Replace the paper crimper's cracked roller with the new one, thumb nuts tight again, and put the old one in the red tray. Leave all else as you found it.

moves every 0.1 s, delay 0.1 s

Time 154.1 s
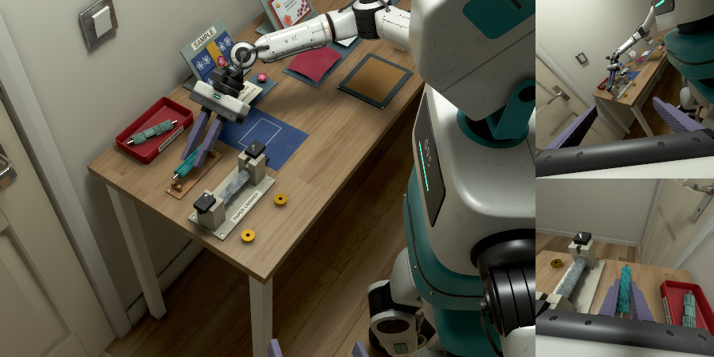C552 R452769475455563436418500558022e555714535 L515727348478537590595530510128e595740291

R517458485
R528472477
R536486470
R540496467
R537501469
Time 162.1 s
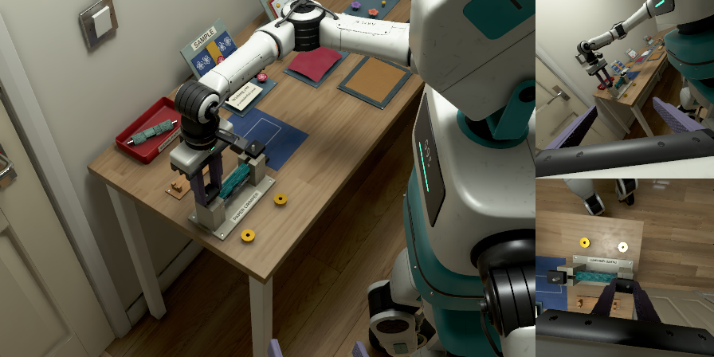C552 R466759442500600500442500418037e514697500 L515727348478537590595530510128e595740291

hold
R500501500
R499502500
R499504500
R500505500
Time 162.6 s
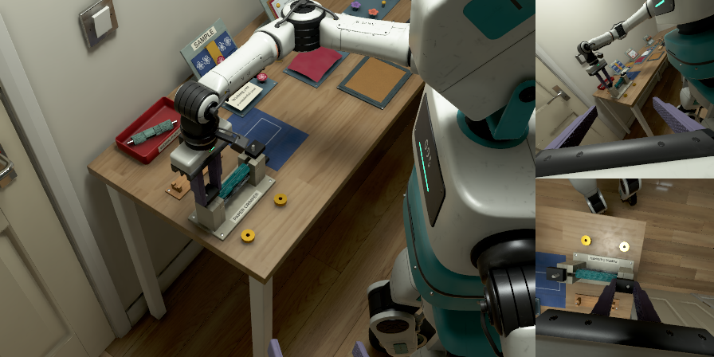C552 R466760442500600500442500419037e514697500 L515727348478537590595530510128e595740291

hold
R500501500
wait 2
R500503500
R500506500
R500506500
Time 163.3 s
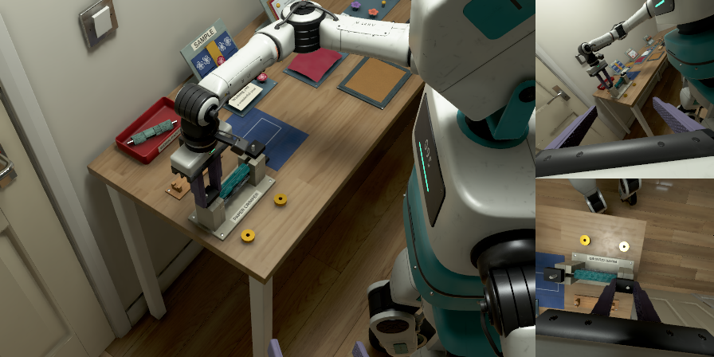C552 R466762442500600500442500419037e514698500 L515727348478537590595530510128e595740291

R500505500500499500513
hold
R500501500
hold
hold
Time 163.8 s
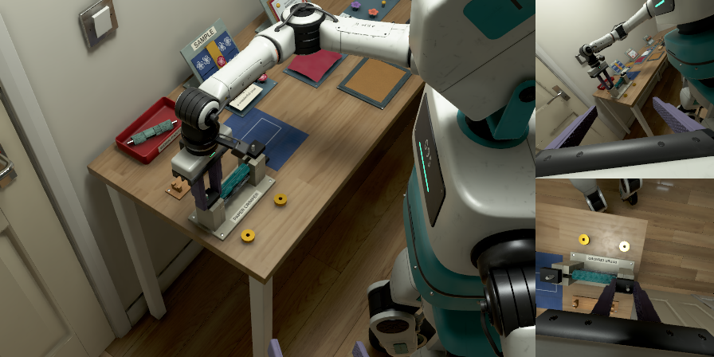C552 R466763442500600500443500418045e514699500 L515727348478537590595530510128e595740291

hold
hold
hold
R500492500
R502483499500501500500
R510474495500504500500
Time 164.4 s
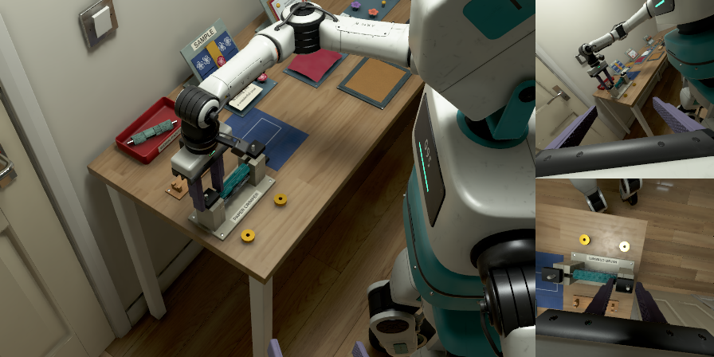C552 R467759442500600500441500419050e514697500 L515727348478537590595530510128e595740291

R520472490500507500497
R532483485500508500500
R540501481500508500500
R535522483500509499500
R525538488500509499500
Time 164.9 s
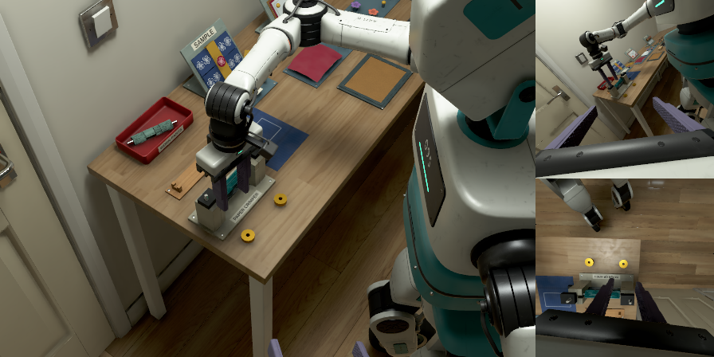C552 R483759434499600500429500429047e515697502 L515727348478537590595530510128e595740291

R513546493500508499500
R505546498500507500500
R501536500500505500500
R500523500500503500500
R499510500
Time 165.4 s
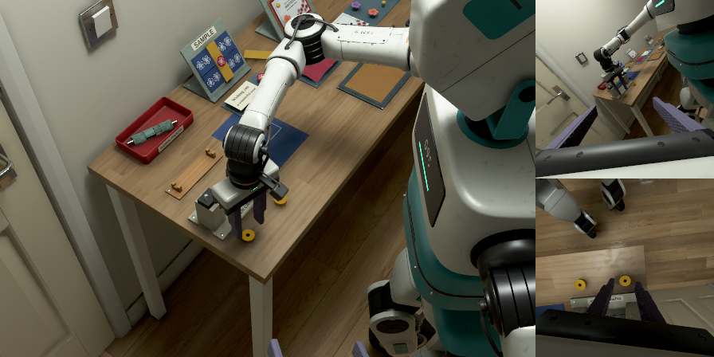C552 R486778433500600501422500437047e516707501 L515727348478537590595530510128e595740291

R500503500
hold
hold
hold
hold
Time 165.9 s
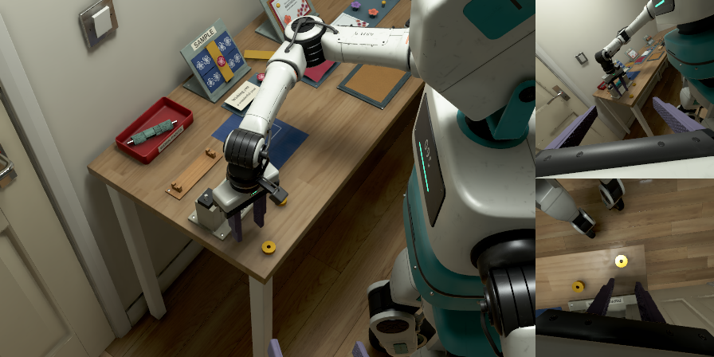C552 R486778433500600501423500437047e516707501 L515727348478537590595530510128e595740291

R504499497
R510499493
R518500488
R524501485
R521500487
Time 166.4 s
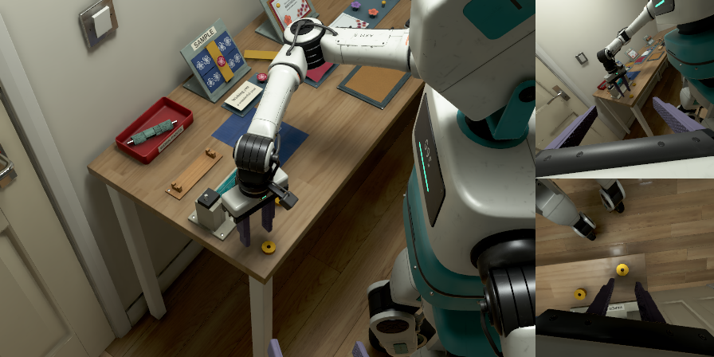C552 R493778428499600501423500437047e516708499 L515727348478537590595530510128e595740291

R514500491
R506500496
hold
R500500500
hold
R500501500
R500507500
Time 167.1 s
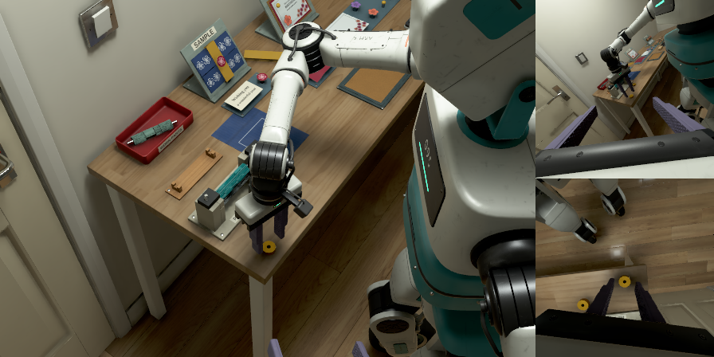C552 R497778425500600501423500437047e515709498 L515727348478537590595530510128e595740291

R500514500
R501517500
R500516500
R500510500
hold
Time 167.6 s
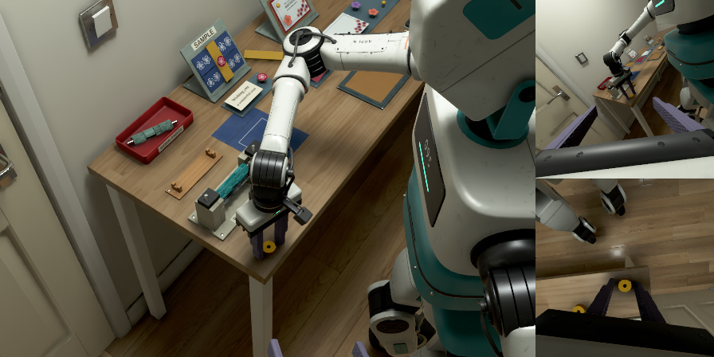C552 R497785425500600501423500437047e516712498 L515727348478537590595530510128e595740291

hold
R500500500499500500462
hold
R500500500500500500500
hold
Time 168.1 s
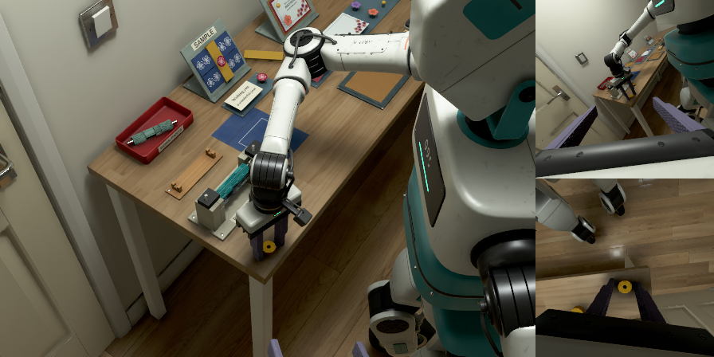C552 R497785425500600500423500437027e516713498 L515727348478537590595530510128e595740291

hold
hold
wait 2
R500491500500497500500
R500481500500493500500
R500467500500485500500
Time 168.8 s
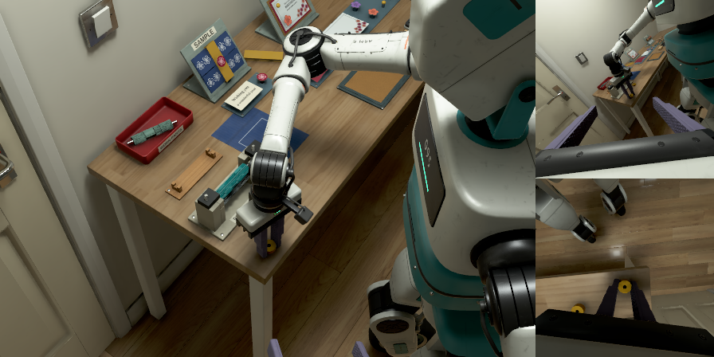C552 R497780425499600500428500431027e516710498 L515727348478537590595530510128e595740291

R499455501500476500500
R497450502501471499500
R492451504501469499500
R480459509500466500500
R467469515500464500500
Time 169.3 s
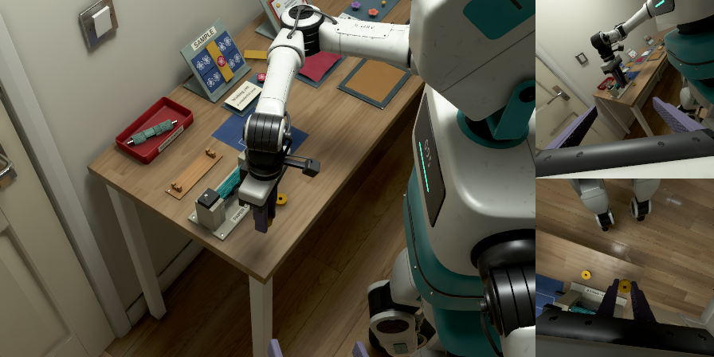C552 R490755429499600500479500402027e513696500 L515727348478537590595530510128e595740291

R459483520500466500500
R454494522501469500500
R454500523501471500500
R457502521500473501500
R470507514500478501500
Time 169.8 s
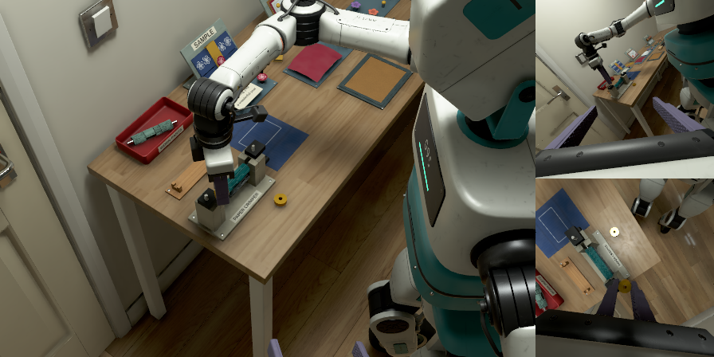C552 R467752440501600500533499406027e513692499 L515727348478537590595530510128e595740291

R484510507501484501500
R493508502501492501500
R498503501500498501500
hold
hold
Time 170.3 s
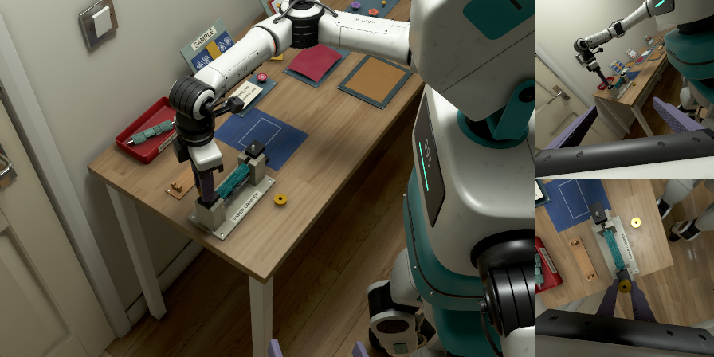C552 R464755441500600500543500410027e513693499 L515727348478537590595530510128e595740291

R500502499
R501505499
R501507500
R500508500
R500508500
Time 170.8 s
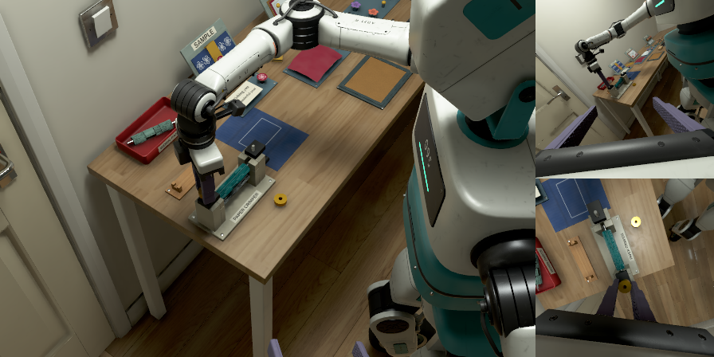C552 R464758441500600500543500410027e513694499 L515727348478537590595530510128e595740291

R500508500
hold
R500502500
hold
hold
R500502500500524500500
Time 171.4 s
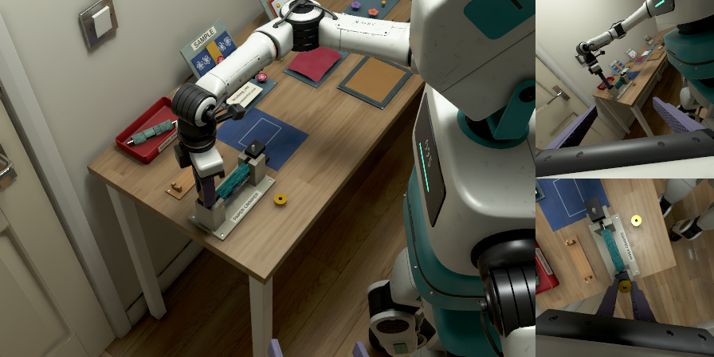C552 R464760441500600500539500408027e513695499 L515727348478537590595530510128e595740291

R500502500500549500500
R500502500500559500500
R500502500500560500500
R500502500500560500500
R500502500500559501500
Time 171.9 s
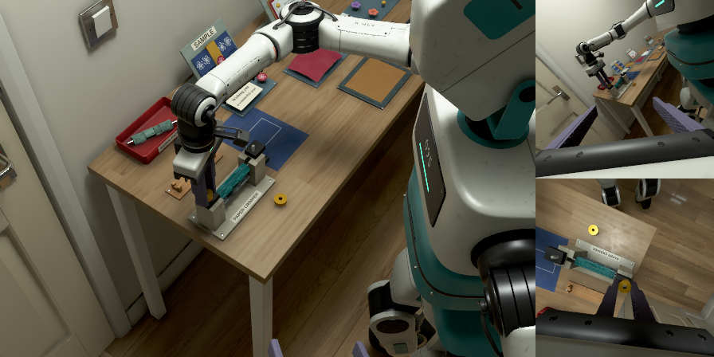C552 R464760441500600500435500424027e513697498 L515727348478537590595530510128e595740291

R500502500500559501500
R500502500500560500500
R500502500500560500500
R500502500500560501500
R500502500500560501500
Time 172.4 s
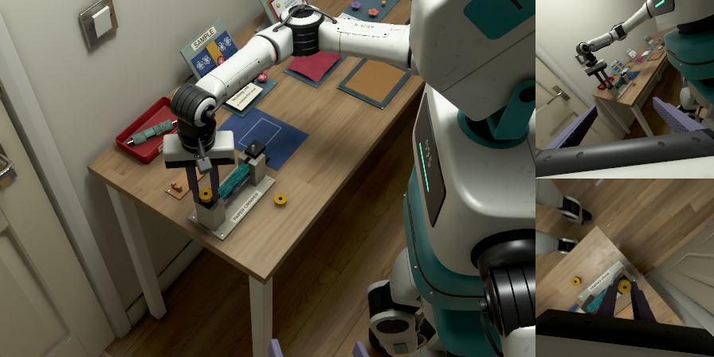C552 R464760441500600500401500514026e513698498 L515727348478537590595530510128e595740291

R500502500500559501500
R500502500500559501500
R500502500500560501500
R500502500500560501500
R500502500500560500500
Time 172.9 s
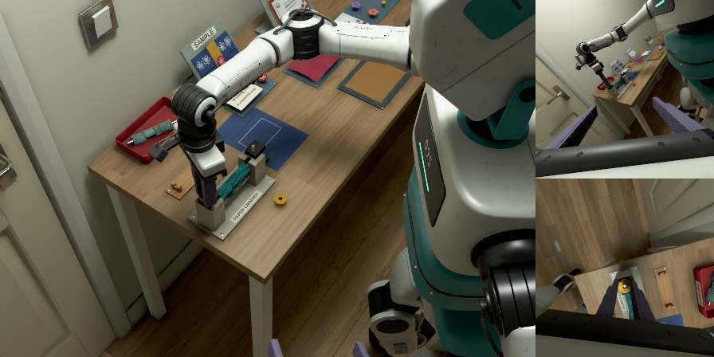C552 R464760441500600500480500598026e513701498 L515727348478537590595530510128e595740291

R500502500500560500500
R500502500500559500500
R500502500500559500500
R500502500500560500500
R500502500500560500500
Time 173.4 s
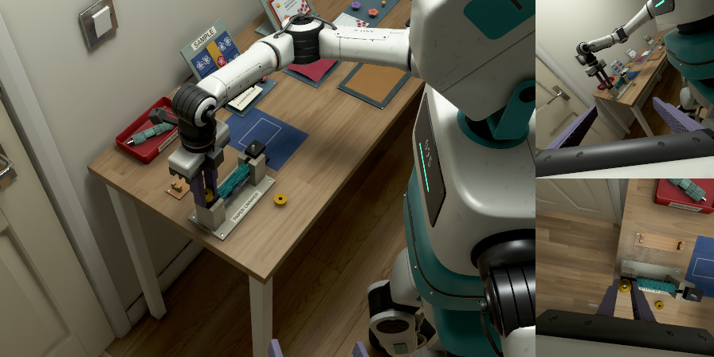C552 R464760441500600500580500560026e514703497 L515727348478537590595530510128e595740291

R500502500500560500500
R500502500500560500500
R500502500500555500500
R500502500500534500500
R500502500500513500500
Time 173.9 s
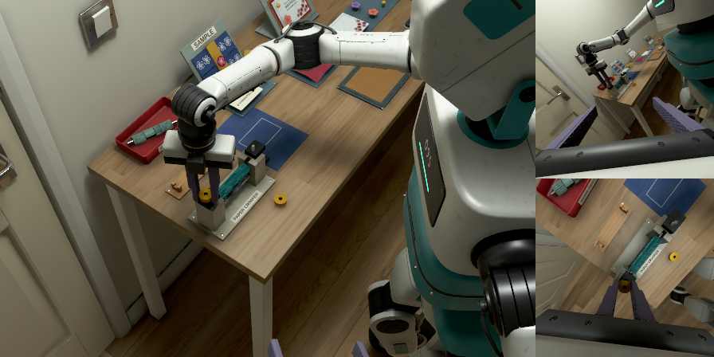C552 R464760441500600500598500479026e514706496 L515727348478537590595530510128e595740291

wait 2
R500502500500500500512
hold
R500502500500499500500
R500502500500495500500
R500502500500475500500
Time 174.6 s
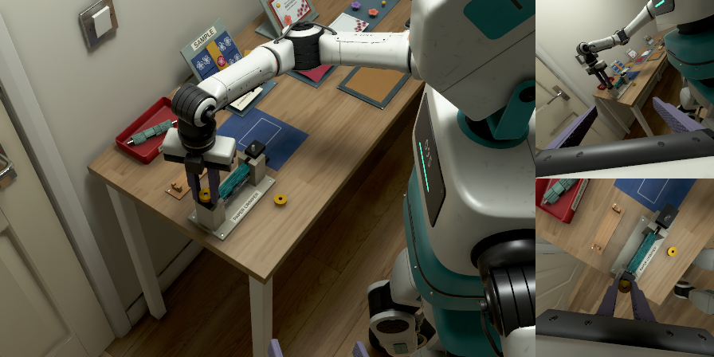C552 R464760441500600500598500481039e514706496 L515727348478537590595530510128e595740291

R500500500500454500500
R500499500500444500500
R500499500500442500500
R499499500500442500500
R500499500500442500500
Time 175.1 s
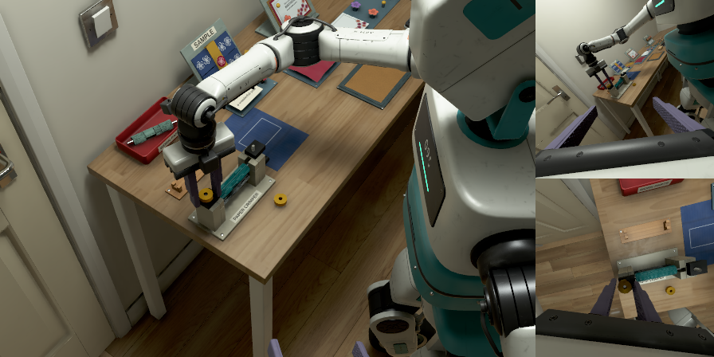C552 R464760441500600500569500572038e513703497 L515727348478537590595530510128e595740291

R500499500500442500500
R500499500500442500500
R500500500500443500500
R500500500500443500500
R500500500500442500500
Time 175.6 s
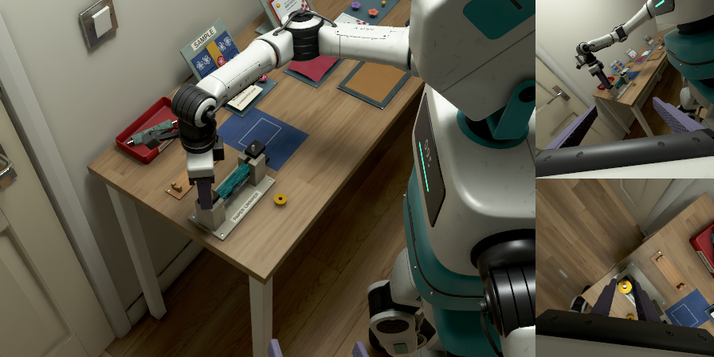C552 R464760441500600500457499590038e513700498 L515727348478537590595530510128e595740291

R500500500500442500500
R500500500500442500500
R500500500500442500500
R500499500500442500500
R500500500500443499500
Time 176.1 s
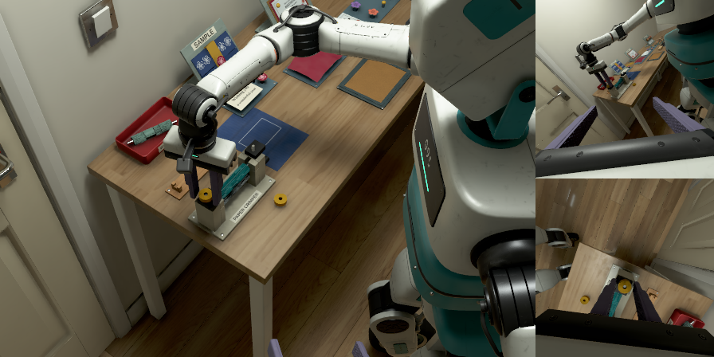C552 R464760441499600500400499502038e513698499 L515727348478537590595530510128e595740291

R500500500500443499500
R500500500500442500500
R500500500500442500500
R500500500500442500500
R500500500500442500500
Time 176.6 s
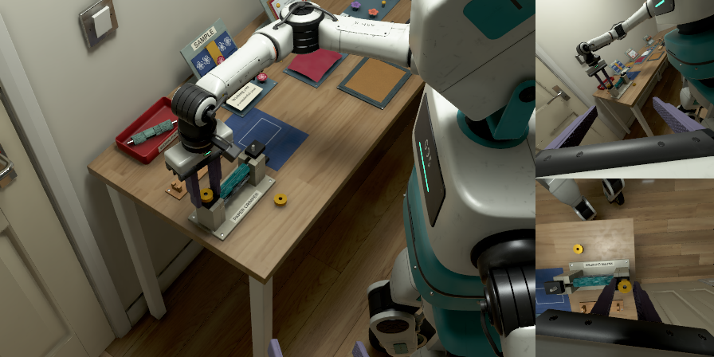C552 R464760441500600500453500412038e513696499 L515727348478537590595530510128e595740291

R500500500501442500500
R500500500501442500500
R500500500500445500470
R500500500500455500500
R500500500500467500500
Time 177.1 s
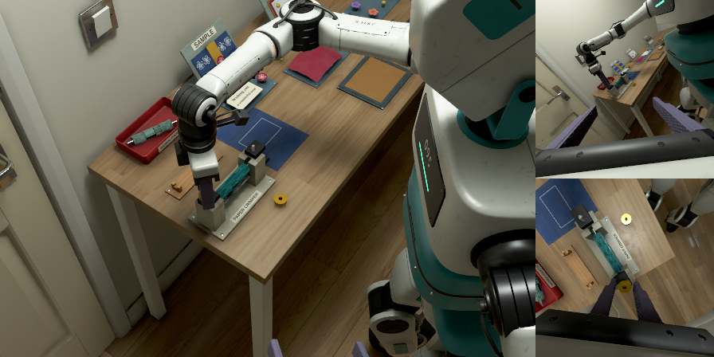C552 R465760441500600500546500411028e513695499 L515727348478537590595530510128e595740291

R500500500500482500500
R500500500500498500500
R500500500500524500500
R500500500500548500500
R500500500500557500500
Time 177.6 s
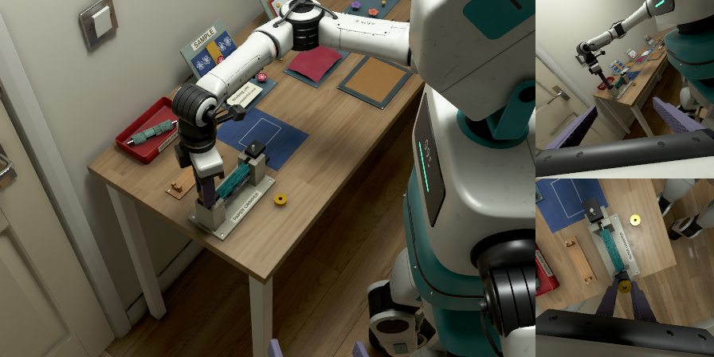C552 R465760441500600500510500400028e513695499 L515727348478537590595530510128e595740291

R500500500500558500500
R500500500500559500500
R500500500500559500500
R500500500500559500500
R500500500500559501500
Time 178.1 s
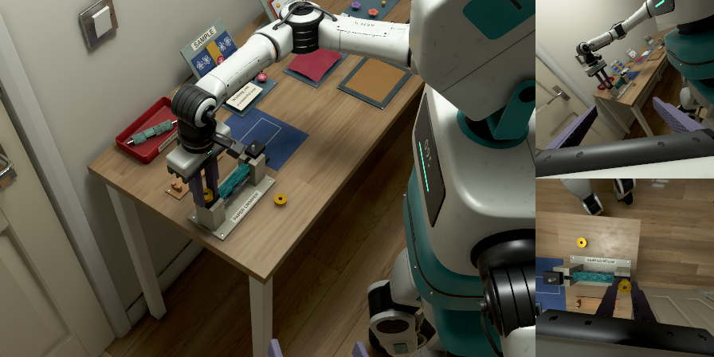C552 R464760441500600500421500438028e513697498 L515727348478537590595530510128e595740291

R500500500500559501500
R500500500500559500500
R500500500500559501500
R500500500500559501500
R500500500500559501500
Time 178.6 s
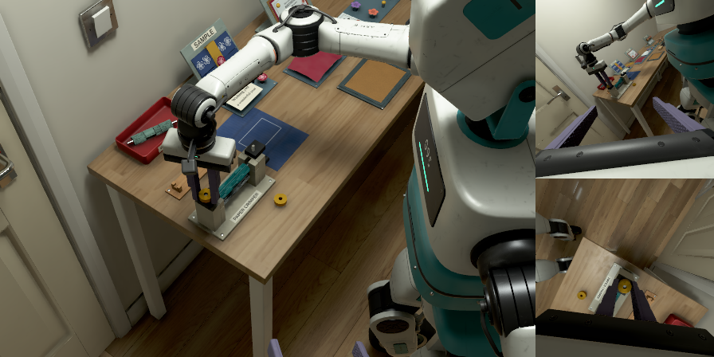C552 R464760441500600500416500554028e513699498 L515727348478537590595530510128e595740291

R500500500500559501500
R500500500500559501500
R500500500500559500500
R500500500500559500500
R500500500500559500500e501509498
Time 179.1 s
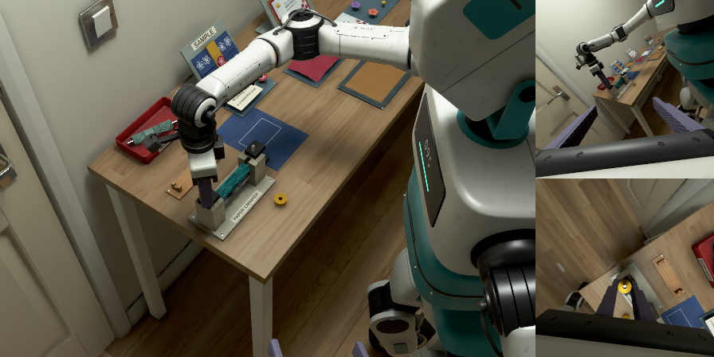C552 R464760441500600500501500600028e513701498 L515727348478537590595530510128e595740291

R500500500500559501500
R500500500500559501500
R500500500500559500500
R500500500499559500500
R500500500500559500500
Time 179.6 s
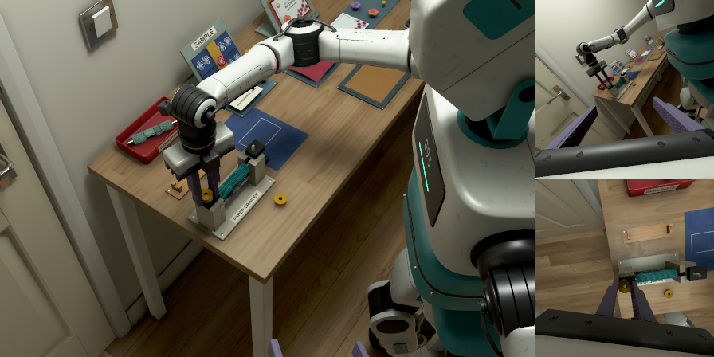C552 R464760441500600500595500532028e514705497 L515727348478537590595530510128e595740291

R500500500500555500500
R500500500500534501500
R500500500500512500500
hold
hold
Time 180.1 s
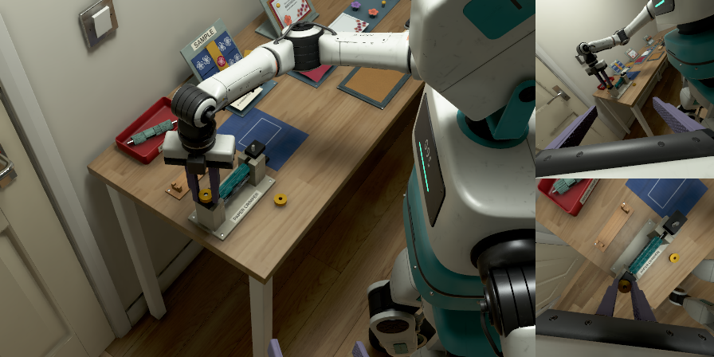C552 R464760441500600500600500491027e514706496 L515727348478537590595530510128e595740291

R500500500500500500511
R500500500500499500500
hold
R500500500500496500500
R500500500500476500500
R500500500500455500500
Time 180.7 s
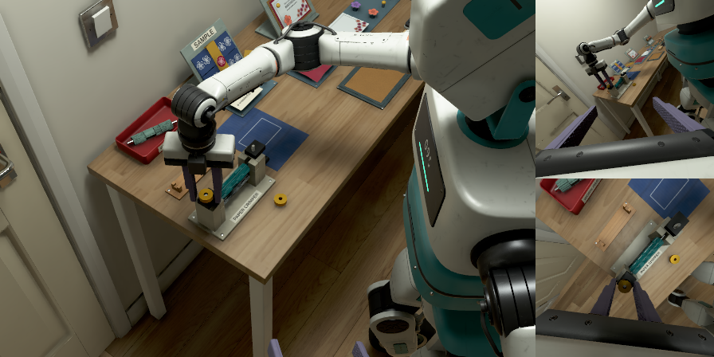C552 R464760441500600500600500507038e514706496 L515727348478537590595530510128e595740291

R500500500500447500500
R500500500500445500500
R500500500500445500500
R500500500500445500500
R500500500500444500500
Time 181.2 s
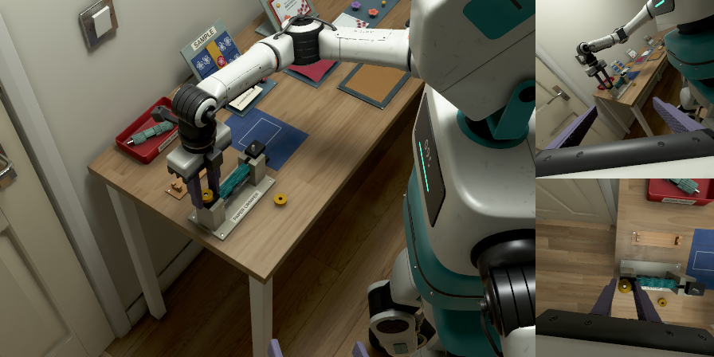C552 R464760441500600500535500594038e513703497 L515727348478537590595530510128e595740291

R500499500500444500500
R500500500500445500500
R500500500500445500500
R500500500500445500500
R500500500500445500500
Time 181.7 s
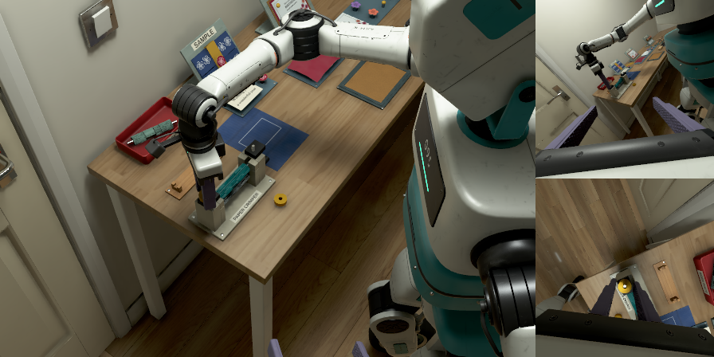C552 R464760441499600500436500577038e513700498 L515727348478537590595530510128e595740291

R500500500500445500500
R500500500500445500500
R500500500500445500500
R499500500501445500500
R500500500501445500500
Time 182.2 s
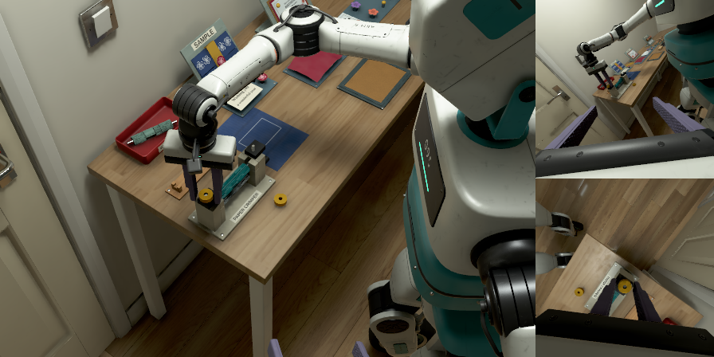C552 R464760441499600500400499493038e513698499 L515727348478537590595530510128e595740291

R500500500500445499500
R500500500500444499500
R500500500500444500500
R500500500500445500500
R500499500500447500470
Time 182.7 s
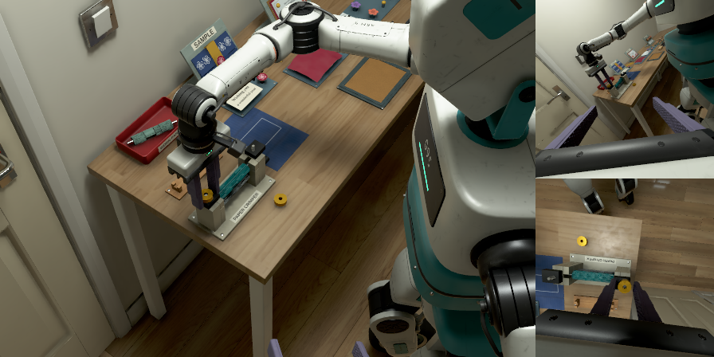C552 R464760441500600500457500410038e513696499 L515727348478537590595530510128e595740291

R500500500500456500500
R500500500501468500500
R500500500501483500500
R500500500500498500500
R500500500500524500500
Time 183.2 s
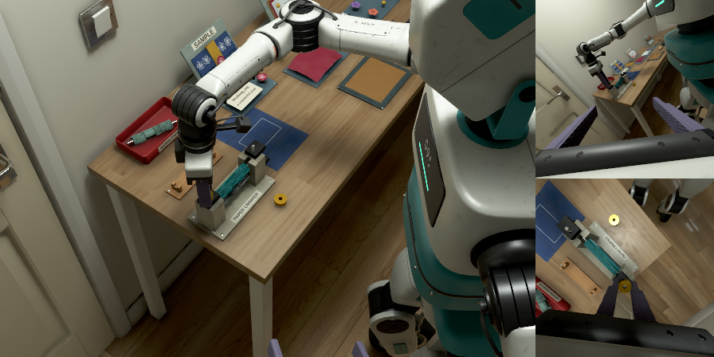C552 R464760441500600500499500400026e513696499 L515727348478537590595530510128e595740291

R500500500500547500500
R500500500500557500500
R500500500500559500500
R500500500500559500500
R500500500500559500500
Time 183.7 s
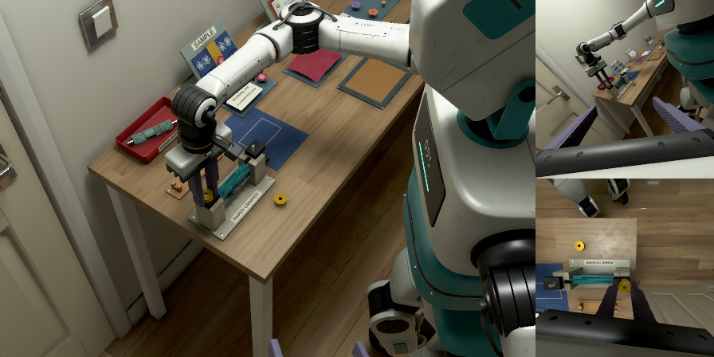C552 R464760441500600500417500444026e513697498 L515727348478537590595530510128e595740291

R500500500500559501500
R500500500500559501500
R500500500500559501500
R500500500500559501500
R500500500500559501500
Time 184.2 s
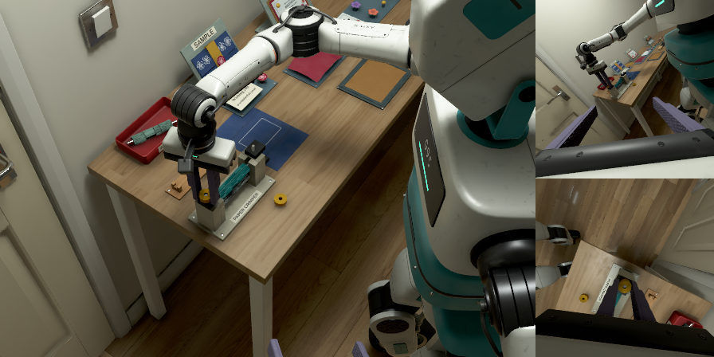C552 R465760441500600500414500551026e513699498 L515727348478537590595530510128e595740291

R500500500500559501500
R499500500500559501500
R499500500500559501500
R499500500500559501500
R499500500500559501500
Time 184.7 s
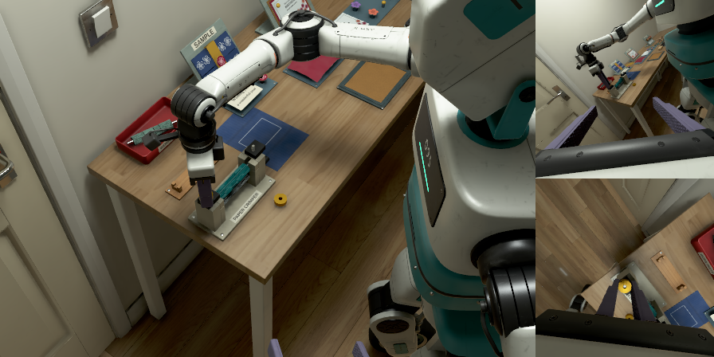C552 R465760441500600500508500600026e513701498 L515727348478537590595530510128e595740291

R499500500501559501500
R499500500501559501500
R499500500501559501500
R500500500500559500500
R500500500500559500500
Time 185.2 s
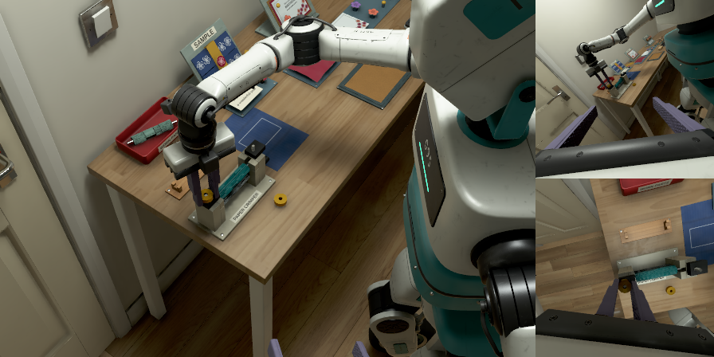C552 R465760441500600500593500536026e514704497 L515727348478537590595530510128e595740291

R500500500500555500500e501509497
R500500500500534500500
R500500500500512500500
hold
hold
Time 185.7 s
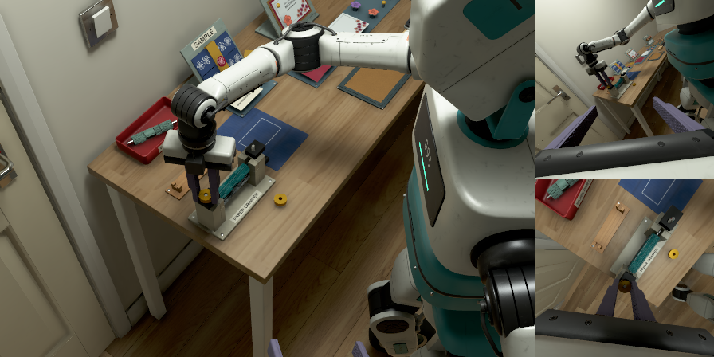C552 R464760441500600500599500483026e514707496 L515727348478537590595530510128e595740291

R500500500500499500512
hold
hold
R500500500500495500500
R500500500500475500500
R500500500500453500500
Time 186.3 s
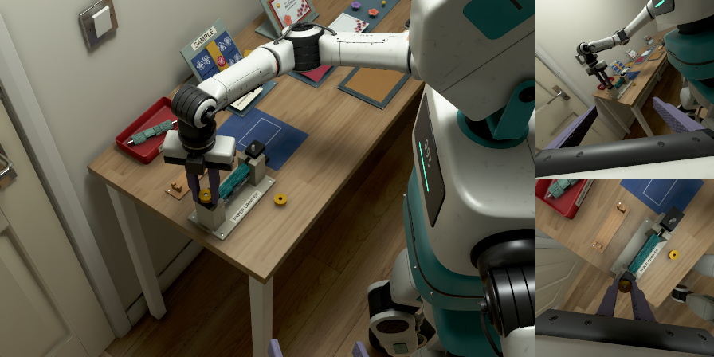C552 R464760441500600500600500492026e514706496 L515727348478537590595530510128e595740291

R500500500500443500500
R500500500500441500500
R500500500500441500500
R500500500500441500500
R500500500500442500500
